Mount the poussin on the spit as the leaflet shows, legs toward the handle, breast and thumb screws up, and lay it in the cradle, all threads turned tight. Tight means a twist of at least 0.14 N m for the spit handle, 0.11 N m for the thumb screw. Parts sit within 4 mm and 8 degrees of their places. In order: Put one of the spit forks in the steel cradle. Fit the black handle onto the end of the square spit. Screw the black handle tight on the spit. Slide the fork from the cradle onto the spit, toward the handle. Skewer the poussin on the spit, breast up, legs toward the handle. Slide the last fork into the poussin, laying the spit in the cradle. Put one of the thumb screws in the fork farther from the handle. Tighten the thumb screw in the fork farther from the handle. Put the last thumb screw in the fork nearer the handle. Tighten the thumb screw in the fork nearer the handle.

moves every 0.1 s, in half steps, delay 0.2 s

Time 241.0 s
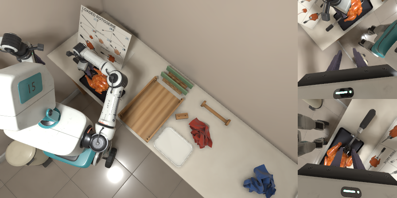C570 R426791397500600500516500599035e480710347 L377736372503600508537507407046e306697368

R500500500500384500500
R500500500500384500500e502508501
R500500500500384500500
R500500500500384500500
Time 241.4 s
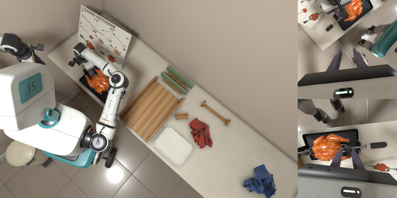C570 R426791397500600500434500575035e482715347 L377736372503600508537507407046e306697368

R500500500500384500500
R500500500502388501500
R500500500502406501500
R501500498501430498465
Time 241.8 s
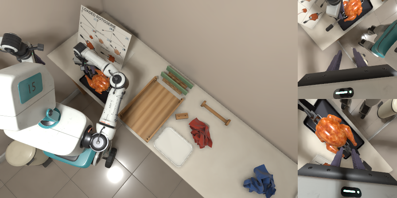C570 R426791397499600500400499497035e482717348 L377736372503600508537507407046e306698368

R500500500501462498500
hold
hold
hold
